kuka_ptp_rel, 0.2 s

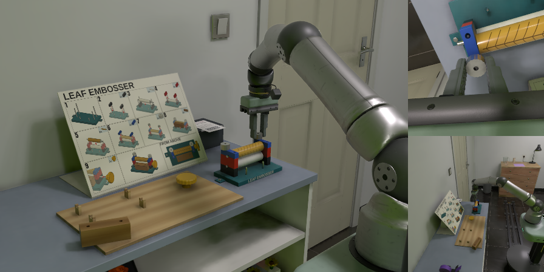R joints 14 58 -25 58 22 69 154, 653 -294 104, 0 0 -100, 19 98 0, 25. Torso joints 502. Base. Camera -312 778 576, 71 -63 -32, -66 -75 0

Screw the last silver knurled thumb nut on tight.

PTP_REL {A1 0.14, A2 -0.06, A3 0.31, A4 0.01, A5 -0.28, A6 -0.05, A7 -1.27}
GRIP(36.4)
